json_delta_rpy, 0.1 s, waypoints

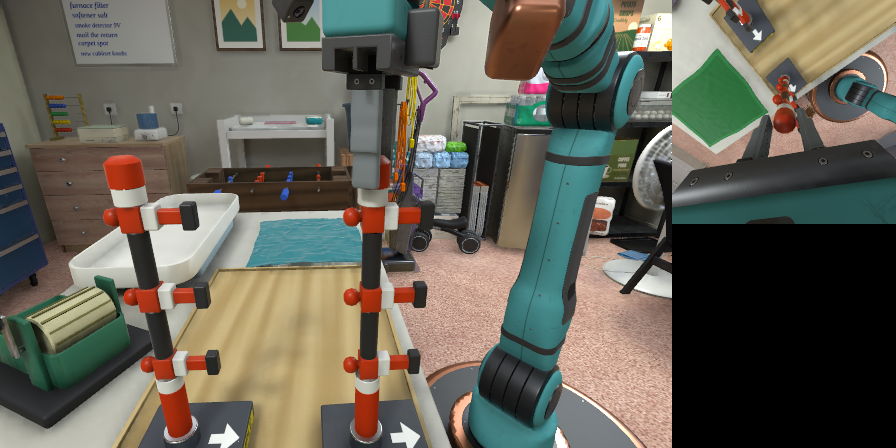R 480 227 356, 1 0 -100, -54 -84 -1, 35. Camera 572 512 417, -19 -92 -35, -98 20 -1

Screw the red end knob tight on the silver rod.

{"arm": {"position": {"x": -0.4, "y": 0.4, "z": -0.3}, "rotation": {"roll": -0.5, "pitch": 0.2, "yaw": 32.5}}}
